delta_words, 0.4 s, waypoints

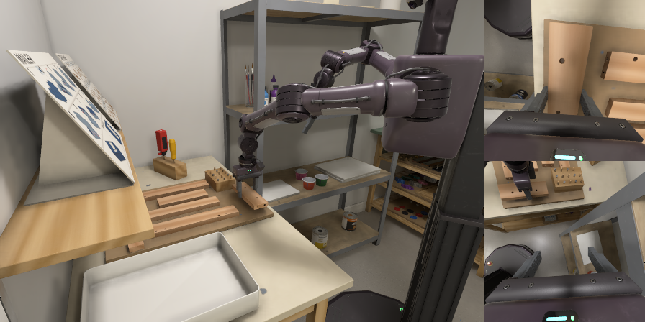R 248 284 1169, -39 91 10, -30 -23 93, 93. L 19 518 992, 0 100 0, -90 0 -44, 59. Base. Camera 574, 0 36 93, 100 1 0

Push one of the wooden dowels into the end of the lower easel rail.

R up 8 tipaway 0 close 62 L up 50 tipaway 0 close 10 B500500500
